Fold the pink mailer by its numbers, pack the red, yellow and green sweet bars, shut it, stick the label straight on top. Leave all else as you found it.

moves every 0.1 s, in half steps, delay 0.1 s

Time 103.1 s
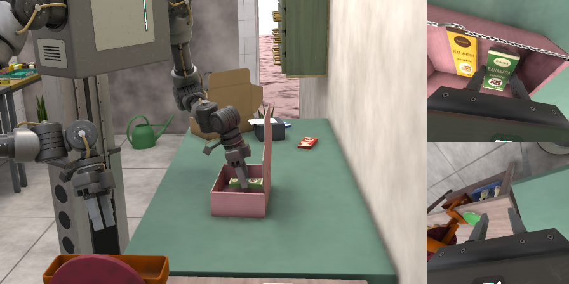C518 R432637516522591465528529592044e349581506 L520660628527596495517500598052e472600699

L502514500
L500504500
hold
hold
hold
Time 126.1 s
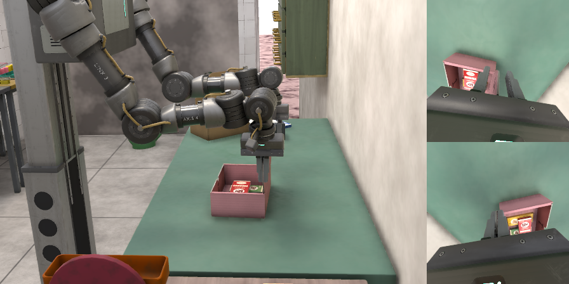C518 R528634572502599512402500517003e451588568 L542634651498599488599500484036e467587672

hold
hold
hold
hold
hold
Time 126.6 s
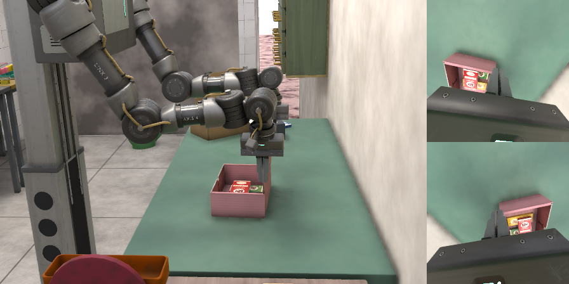C518 R528634572502599512402499517002e451588568 L542634651498599488599500484002e467587672

hold
R494500502500512498500 L494500500500488498500
R486500505500528498500 L486500499498472498500
R475500509500548496500 L474500499498452496500
R469502512500562494500 L468500498498440494500
R467502518500570492500 L464502494496430494500
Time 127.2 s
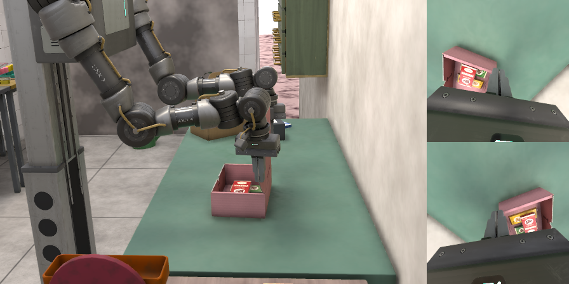C518 R525634572506599511408502539002e447590568 L539634651502599488600498506002e463589672

R469502520502572494500 L465502490496428494500
R473504525502570494500 L467502486496428496500e464516526
R476504527502572494500 L471502484496430498500e474512529
R482504529504570496500e495502476 L473502480496430498500e486508527
R486502529504572498500 L475502477496430500500e497506526
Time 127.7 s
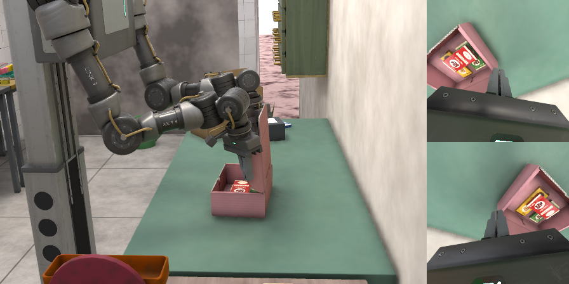C518 R518634578517598505448505585002e437594564 L531635649514598489578496562002e453594678

R490502532504570500500 L479500473496430502500e509500523
R492502532506570498500 L483500473496430502500e517496519
R496502534506570496500 L486502471494430498500e519496515
R496504532505566490500 L487504473492434494500
R493510524503550480500 L485510481491452481500
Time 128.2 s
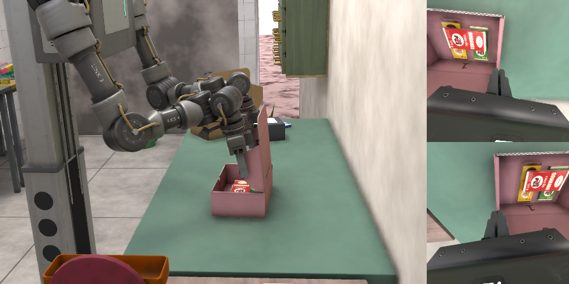C518 R516635585521598498506501600002e441592560 L526635642520598495528499596002e454594683

R489518515500528470500 L484516491490474469500
R483524509496512462500 L482522497492490462500
R482526505494504458500 L482524501492496458500
R484528501492500458500 L486526501494500456500
R488530499492498456500 L490526503494502456500
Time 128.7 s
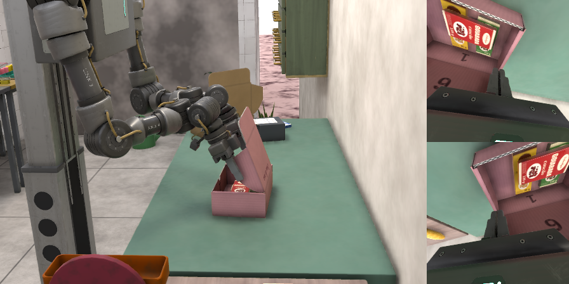C518 R514640588547588490524498597002e428597563 L523640641548588492511503599002e439598685

R490528499492496462500 L494524504496504462500
R492524500492494469500 L496520504498506468500
R496514500495496482500 L498512504499504482500
hold
hold
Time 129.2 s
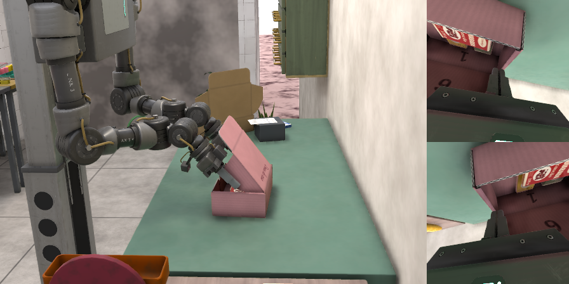C518 R512644588568572487521498598002e410600564 L521645641568572488515502599002e421600689

L502498500500500500500
hold
hold
L500498500500500500513
hold
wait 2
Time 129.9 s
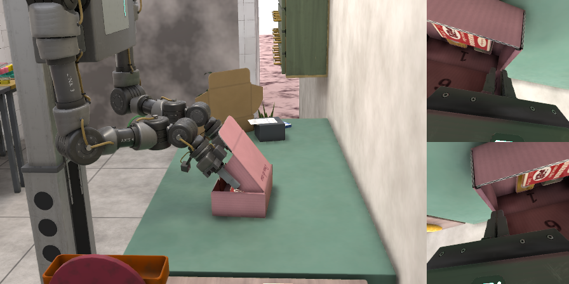C518 R512644588568572487521498598002e409600564 L521644641568572488515502599015e421600689

L498500500500498494500
L498498500499500484500
L496496500496500470500
R500502500 L494492502493500454500
L490488501491500441500
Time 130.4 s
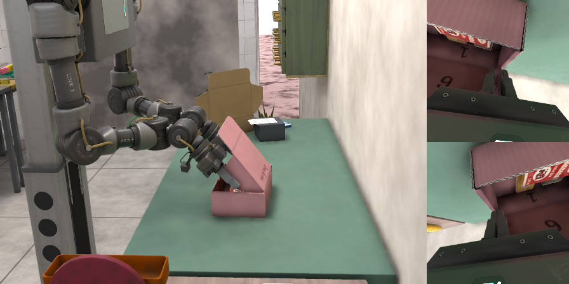C518 R512644588568572487521498598002e409600564 L521644641578561487515502599015e418600691

L490484503491500437500
L490486501493500444500
L492488502494500456500
L496492500496502472500
hold
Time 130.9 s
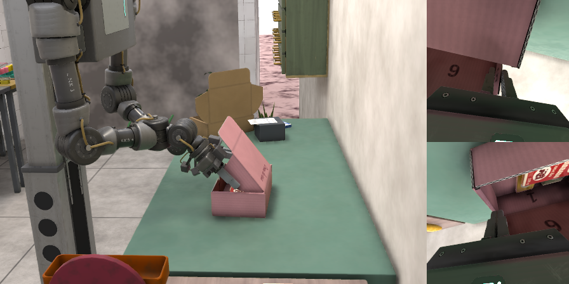C518 R512644588569572487521498598002e409600564 L519641642597521484516501599015e411599693

L502498500500500496500
hold
hold
L500500500500500500485
hold
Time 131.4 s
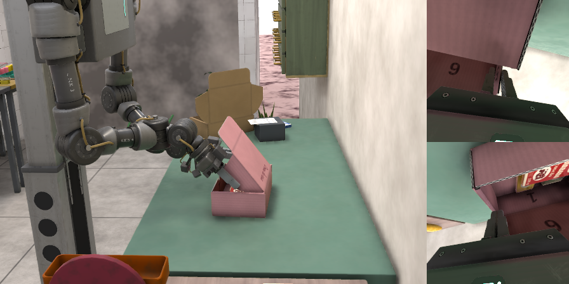C518 R512644588569572487521498598002e409600564 L519641642597517484516501599015e412599692

hold
hold
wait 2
R500502500500500500516
hold
hold
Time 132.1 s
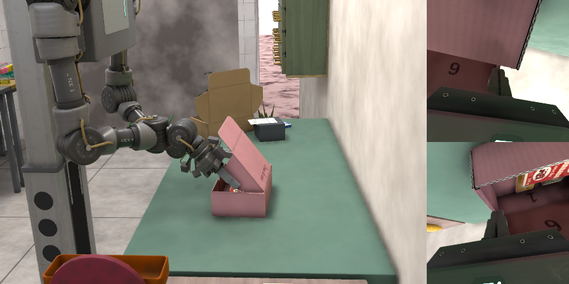C518 R512644588569572487521498598008e409600564 L519641642597517484516501599002e412599692

hold
R494494500500498498500
R482484501498498494500e487500487
R464474504495496490500
R444470507493496486500
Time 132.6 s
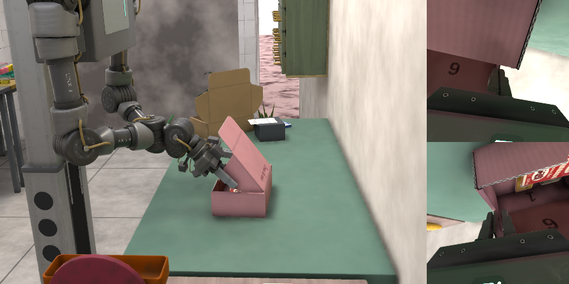C518 R510643589571570487520498598018e408600562 L519640642597517484516501599002e412599692

R432474500501490488500
R431484486514482495500
R448490467526474501500
R465488454534466504500
R479480449536464506500e512432282
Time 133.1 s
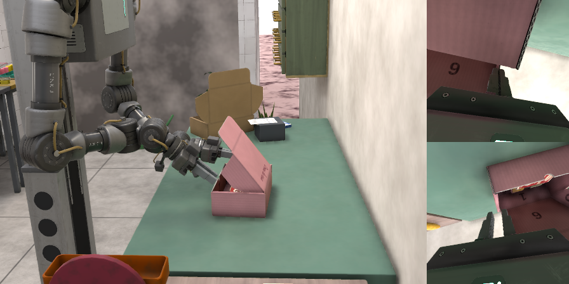C518 R495637586575566504506488599018e393598546 L519640642597517484516501599002e412599692

R498458456537464512500e558416295
R522434467539468520500
R541416480535474526500
R555406487530480528500
R556406503527482528500
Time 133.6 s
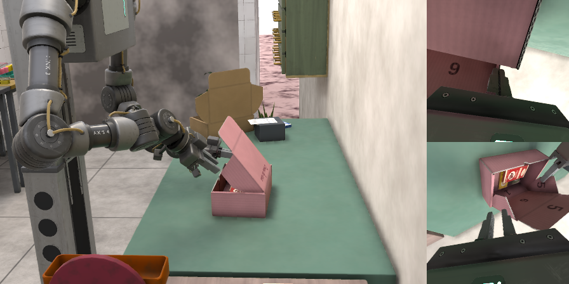C518 R498623578561567542485458589018e408580503 L519640642597517484516501599002e412599692

R555408515525484527500
R541426550517488523500
R525450586509494515500
R512470613504498508500
R507476619502500506500
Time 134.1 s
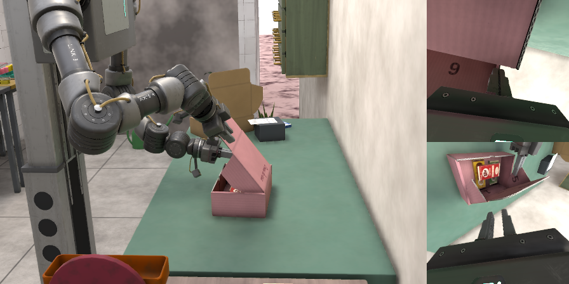C518 R508606589545569557485442580018e437570500 L519640642597517484516501599002e412599692

R505476616
R504480612500500504500
R503484590
R503488562500500502500
R500494532
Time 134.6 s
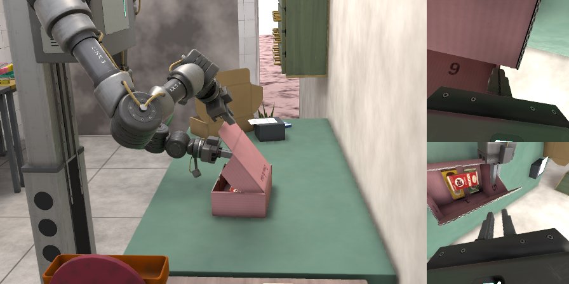C518 R509601615542570557488442580018e455575521 L519640642597517484517501599002e412599692

hold
R500500500
hold
hold
R490508503
R480518505500500498500
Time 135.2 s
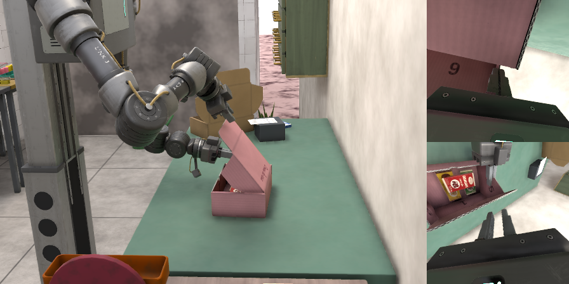C518 R509601618542570558488442580018e457575525 L519640642597517484516501599002e412599692

R469528508500502492500
R467534508499502488500e434540496
R467546508497500482500
R472556506495500478500
R482568503495500476500
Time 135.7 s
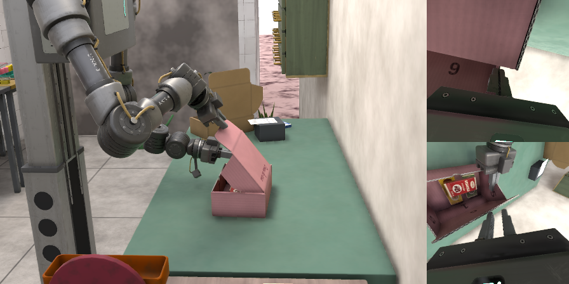C518 R503607620548567557484443581018e444583524 L519641642597516484516501599002e412599692

R496574500495500474500
R514570493493500474500
R527564491493502476500
R533546490495502482500
R531532492497502486500
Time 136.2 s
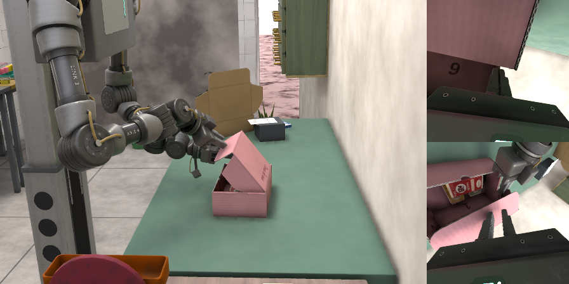C518 R503622620562557554472452583018e422592529 L519641642597517484516500599002e412599692

R512516495498500496500
R492504500500500506500
R482490501501500512500
R480484503501500512500
R488488501
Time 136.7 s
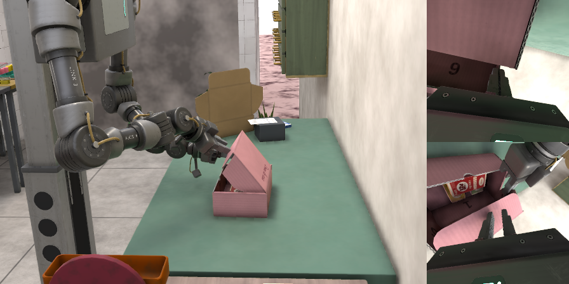C518 R504625619563556554471453583018e421593529 L519640642597517484516500599002e412599692

R494496502500500504500
hold
hold
hold
L498500500498500500516
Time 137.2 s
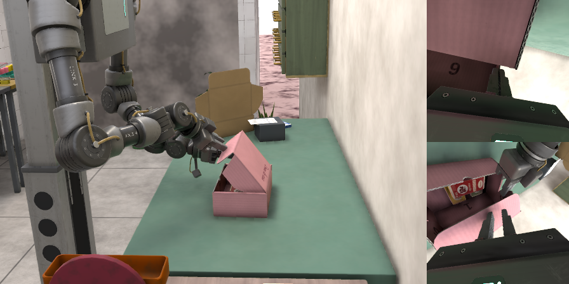C518 R503623620561558554472452583018e421592529 L519640642597517484516500599002e412599692

hold
hold
L500500500
L500500500
L488498503
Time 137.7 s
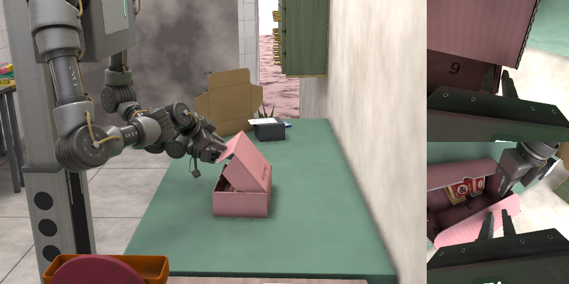C518 R503623620561558554472452583018e421592529 L519640642597517484516501599018e412599692

L470494506500502502500
L449490513500504504500
L441488525500508508500
L461488550497522520500
L490488576494538534500
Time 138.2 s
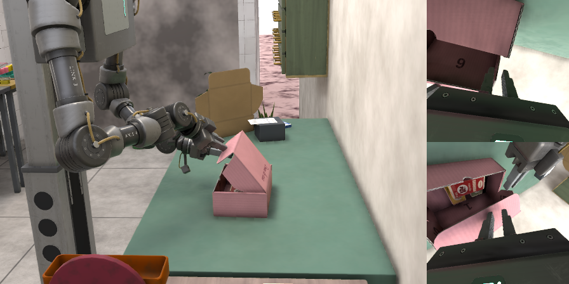C518 R503623620561558554472452583018e421592529 L509639645596521480520502598018e404598698

R500504500 L517486587496550542500e572446714
R500506502 L530486576502556542500e613428705
R498506502 L556486541514556535500e650432649
R496506502 L580486504525558525500
R496508500e500500498 L599486480531560520500
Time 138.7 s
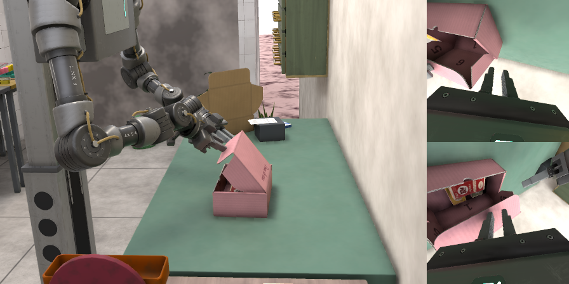C518 R502624620561558554472452583018e421592529 L515635660568549446557511582018e422585741

R496508500 L602488476533560518500
R496508500 L606486474535560518500
L600486470535558516500
L587490445532556506500
L569498418526554495500
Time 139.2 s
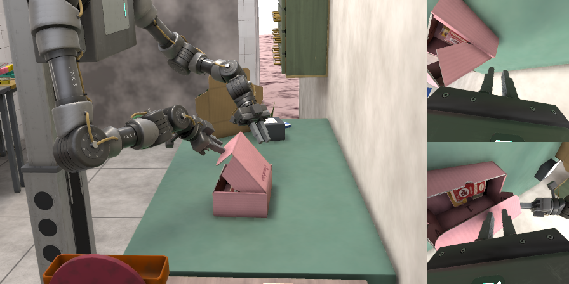C518 R501625620561558554472452583018e420593529 L539633654530573439589502546018e468573739

L546508398521548487500
L532512390515542481500
L522518385511540477500
L520518385509540474500
L520516387509538474500
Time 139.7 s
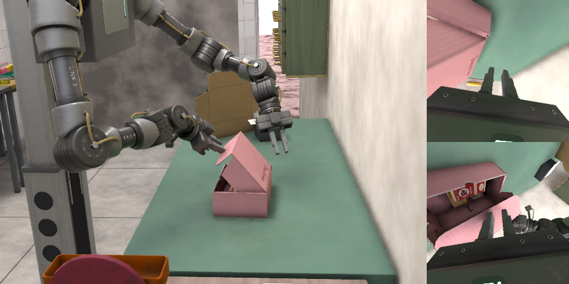C518 R501625620561558554472452583018e420593529 L549635628517578440598484508018e492567712

R500502500 L520516395509534476500
L515512419509526482500
L511508447507518488500
L505504476502508494500
hold
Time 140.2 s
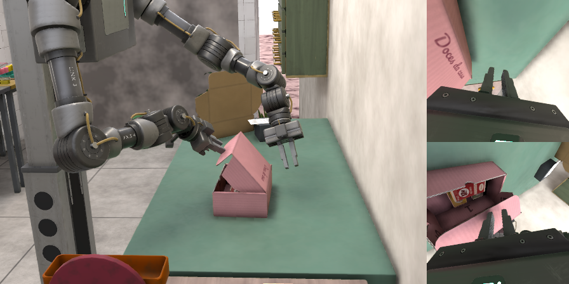C518 R501625620561558554472452583018e420593529 L553639607515580442594470483018e499562688

L500500500
hold
hold
hold
L500512502500500500540
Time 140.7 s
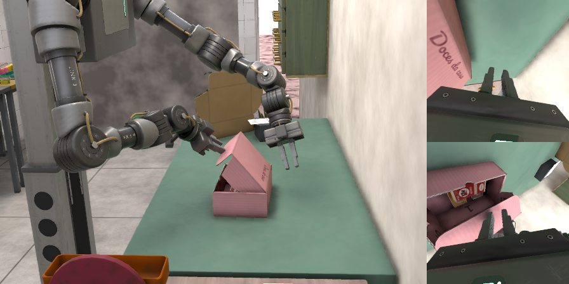C518 R501625620561558554472452583018e420593529 L553639607516580442594469483018e499562686

L500526502500500500540
L500540502500498500540
L500544502500498500540
L496540504
L492530504500498500500
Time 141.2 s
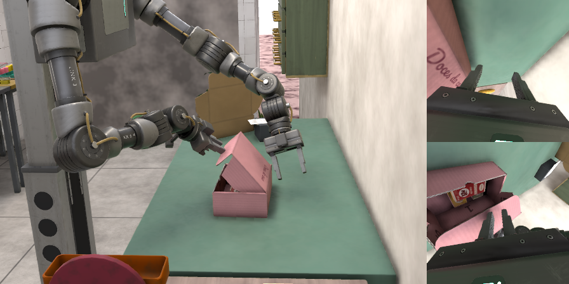C518 R501625620561558554472452583018e420593529 L553646607516580442594469484073e498563682

L490518503
R500502500 L488510503
R502510498500498498500
R504518496500498496500
R502530496498498494500
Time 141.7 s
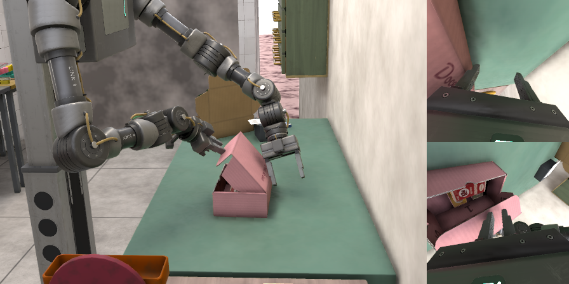C518 R501626620561557555471452583018e420593529 L551650608516580442594469484077e496565682

R498538498498500492500
R500542498498500492500
R504540498498500492500
R506540498
R500542500
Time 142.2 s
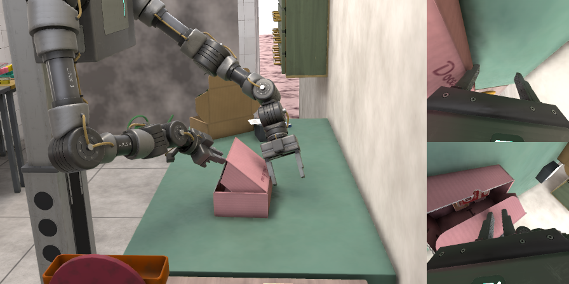C518 R501634620565553555467455583018e417594530 L551650608517580442594469484076e496565682

R494542500
R490538501
R488532501
R488528501
hold
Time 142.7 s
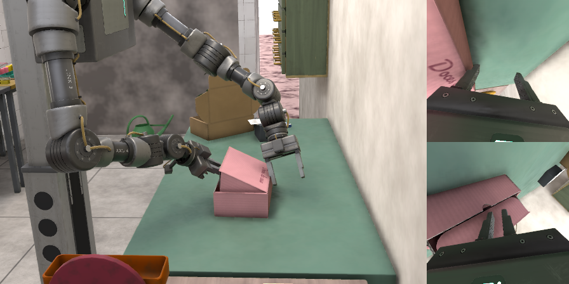C518 R499643620565553555467455583018e414595533 L551650608516580442594469484076e496565682

hold
R502502498
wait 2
L506492500
L510480503500498500500
L502456506
L481438513
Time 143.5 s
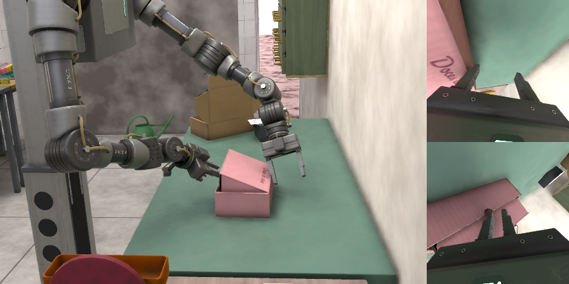C518 R498645620565553555467455583018e413595533 L552648608517580442594469485077e497565682

L450438527
R500500502 L422450542e474518611
L407462549
L409468545
L426492532
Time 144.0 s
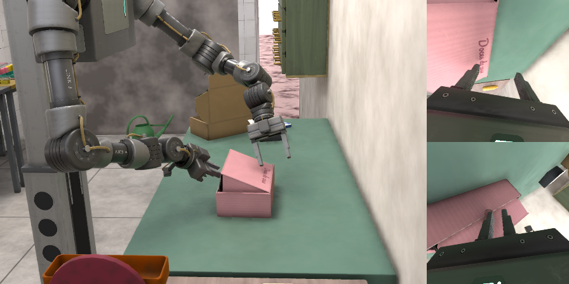C518 R498645620565553554467455583018e414595534 L539635615518580442594469485077e492568706

L451514519
L471532508
R498500500 L486534503
R488492503 L488538503
R474482503498500498500 L490534501
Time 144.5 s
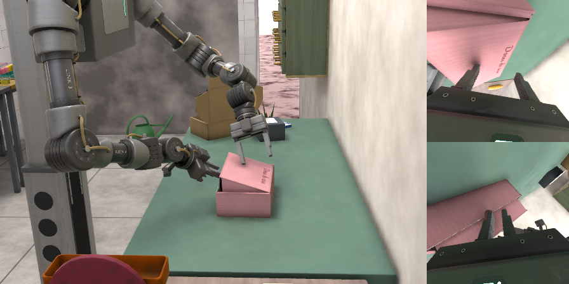C518 R498645620565553555467455583018e413595534 L528637620517579442594469486076e486572715

R459478484496498498500e472494470 L494530502
R456476457494498496500e467484448 L496522502
R468482422490498491500e470474428 L498516502
R486488397489498489500 L498514500
R499496382487498487500
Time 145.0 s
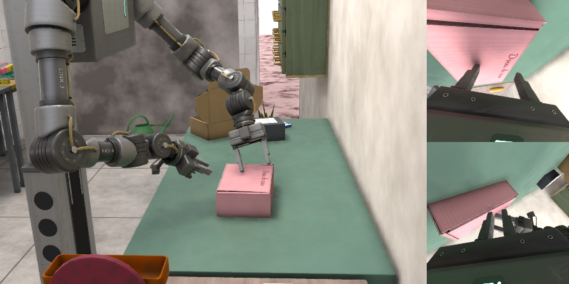C518 R490640613566554553465459584018e407592525 L527643620517579442594469486076e484574714

R500496384487498489500
R498496386487498489500
R500494392487498489500
R501496414488498491500
R499498442492498494500
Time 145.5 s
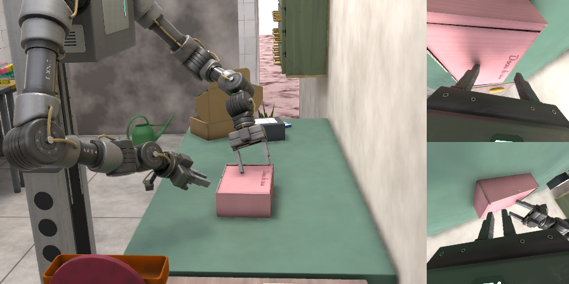C518 R489639584570553548460473588018e402581505 L526644620517579442594469485076e484574713

R500500472
hold
hold
hold
hold
R507500490493500482512 L490490505501496522500
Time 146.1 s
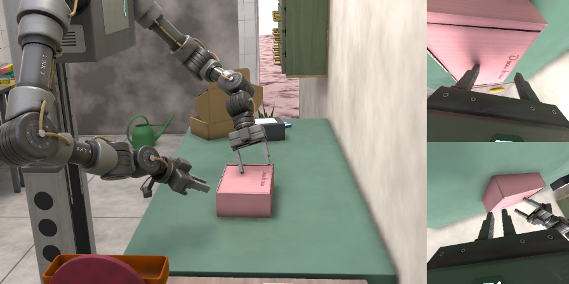C518 R489639576571553547459477588018e401577501 L526644620517579442594469485076e484574713

R513500475482500465500e483510513 L481478517502488542500
R527502449466506456500 L485472547507474546500
R540500428454514457500 L487480581518464541500
R551500413446526461500 L496486608526456530500
R555500405442534467500 L499492620531454518500
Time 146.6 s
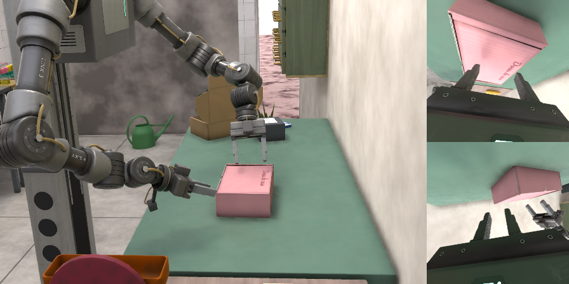C518 R494639567584541535459506591030e397580504 L523640629503585448600496500077e487571715

R556502403441540475500 L501496624534454506500
R556500399441542481500 L503498622534454496500
R558500399443546489500 L503496622533450486500
R558500399444548495500e550538573 L503496620529448482500
R558502401448548503500 L501496618525446481500
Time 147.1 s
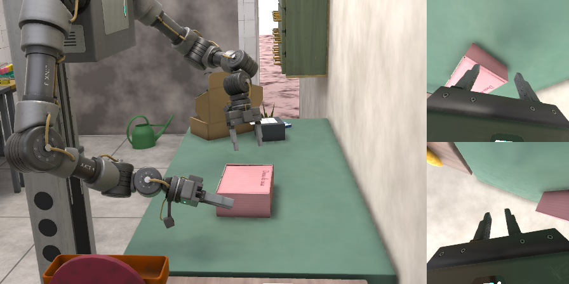C518 R508639543595528489493556583030e399589519 L524638658516596475592494539077e483567729

R558500399449544509500 L502498608521446483500e475490547
R558502399455540516500 L501498582513452487500
R556502399459536520500 L503498552507462488500
R554502403464532526500 L501500524502478494500
R549500413472524528500
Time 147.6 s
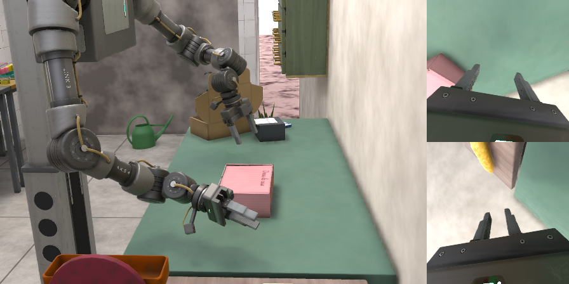C518 R522639519582521447511585551030e417594533 L524637682534594500566476571077e477565739

R538500436488514531500 L500500500500498500500
R524500459500504530500
R511498481505500520500
hold
hold
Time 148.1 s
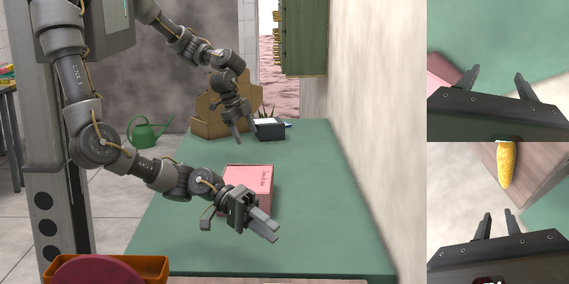C518 R530639504570533436495591541030e427592531 L524637683535594502563475573077e477566739

hold
hold
hold
B500500502
B500500506
